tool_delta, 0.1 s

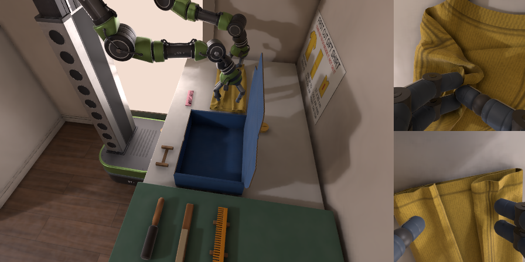R 131 675 765, 0 100 0, -96 0 27, 68, tips 0 -43 145, 12 42 146, -12 42 146. L 163 697 1025, -34 94 5, 94 34 2, 0, tips 0 5 141, 12 -6 144, -12 -5 143. Base. Camera 730, -1 76 65, 100 2 0

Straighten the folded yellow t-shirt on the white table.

R500501484500500500501t500500500i500501500m500500500 L500500500t500485492i500513494m500512494 B500500500
